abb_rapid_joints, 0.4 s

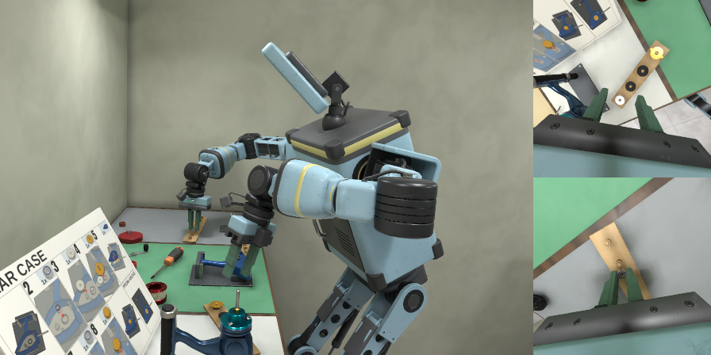R joints 109 70 -101 108 -97 74 -19, 448 -388 37, 1 1 -100, 85 -52 0, 14. L joints 125 64 -101 130 -104 80 10, 444 275 156, 29 2 -96, -81 -53 -26, 49. Torso joints 420. Base. Camera 660 1098 540, -30 -93 -19, -95 30 7
T_ROB_R: MoveAbsJ [109.0,70.0,-101.0,108.3,-97.4,74.0,-19.2], vmax, fine, tool0;
T_ROB_R: g_MoveTo 14.3;
T_ROB_L: MoveAbsJ [125.4,63.9,-100.8,130.1,-103.6,80.4,9.6], vmax, fine, tool0;
T_ROB_L: g_MoveTo 49.1;
Set_torso [420.0];
Set_base [0.0,0.0,0.0];

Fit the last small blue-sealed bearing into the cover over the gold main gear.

T_ROB_R: MoveAbsJ [113.2,70.0,-98.2,122.2,-103.7,77.6,-12.4], vmax, fine, tool0;
T_ROB_R: g_MoveTo 0.0;
T_ROB_L: MoveAbsJ [125.3,63.9,-100.9,130.1,-103.7,80.3,9.5], vmax, fine, tool0;
